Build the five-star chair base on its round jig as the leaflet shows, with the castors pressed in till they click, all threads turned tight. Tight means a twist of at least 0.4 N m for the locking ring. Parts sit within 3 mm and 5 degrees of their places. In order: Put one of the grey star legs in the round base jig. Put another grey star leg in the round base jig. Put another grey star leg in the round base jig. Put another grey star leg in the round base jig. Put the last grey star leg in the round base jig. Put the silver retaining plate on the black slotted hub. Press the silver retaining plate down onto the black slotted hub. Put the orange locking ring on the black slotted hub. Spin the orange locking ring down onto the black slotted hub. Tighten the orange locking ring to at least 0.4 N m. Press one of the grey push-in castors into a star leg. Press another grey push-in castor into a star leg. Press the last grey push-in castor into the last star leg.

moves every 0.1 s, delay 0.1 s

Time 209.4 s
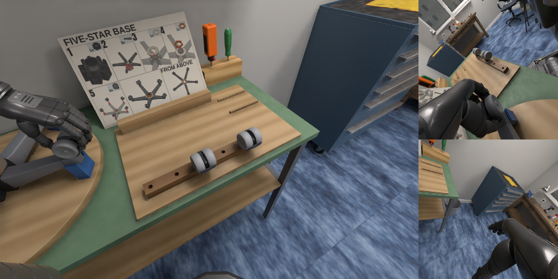C547 R610544257500600500537500593096t515488623i521606624m504606625r487607622l472604602e631546183 L416574323496600499401496486047t515486624i521424625m504424625r487426621l472416610e368552257 E522539

L500495500
L501495500
L501495500
L501496500
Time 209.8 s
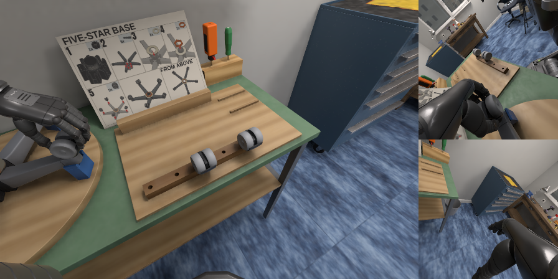C548 R610544256500600500537499593096t515488623i521606624m504606625r487607622l472604602e631546182 L416573322497600498401497486047t515486624i521424625m505424625r488426621l472416610e368552257 E522539

hold
hold
L501499500500500500500
hold
hold
